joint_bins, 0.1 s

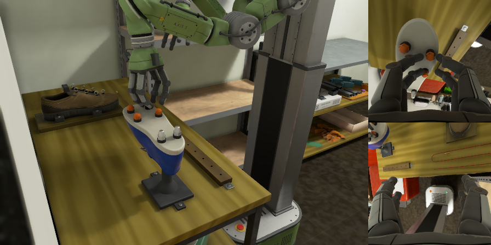R joints 15 -27 20 143 140 155 -152, 344 -164 268, 37 32 -87, 0 -94 -34, 126, tips 18 -74 147, 18 74 147, -18 74 147, -18 -74 147. L joints -9 26 20 64 107 152 140, 581 160 197, -5 17 -98, -95 -32 0, 23, tips 18 20 147, 18 -20 146, -18 -19 146, -18 20 146. Torso joints 829. Base. Camera 872 878 538, -43 -77 -47, -88 47 2

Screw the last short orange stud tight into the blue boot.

128 128 128 128 128 128 128 255 128 128 128 128 128 128 128 128 128 128 128 128 128 128 128 127 127 129 130 48 128 128 128 128 128 128 128 128 128 128 128 128 128 128 128 128
